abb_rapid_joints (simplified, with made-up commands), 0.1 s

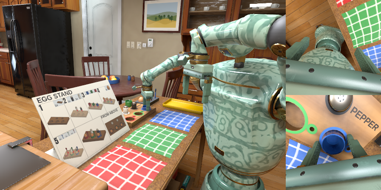R joints 61 114 -67 122 117 -78 38, 313 -519 825, 0 0 -100, -10 -99 0, 63. L joints 148 16 -92 112 164 -103 125, 348 13 1064, 0 0 -100, 0 -100 0, 110. Torso joints 193. Base. Camera 788 571 1252, -37 -89 -28, -93 37 4
T_ROB_R: MoveAbsJ [61.3,114.2,-67.1,122.1,116.8,-77.9,38.3], v10, fine, tool0;
T_ROB_R: g_MoveTo 63.4;
T_ROB_L: MoveAbsJ [148.0,16.5,-91.7,112.1,164.0,-102.6,125.1], v10, fine, tool0;
T_ROB_L: g_MoveTo 110.0;
Set_torso [192.9];
Set_base [0.0,0.0,0.0];

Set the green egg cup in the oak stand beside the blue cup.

T_ROB_R: MoveAbsJ [61.3,115.0,-65.5,122.3,118.6,-79.3,38.4], v80, fine, tool0;
T_ROB_L: MoveAbsJ [148.1,16.5,-91.6,112.2,164.0,-102.6,125.1], v10, fine, tool0;
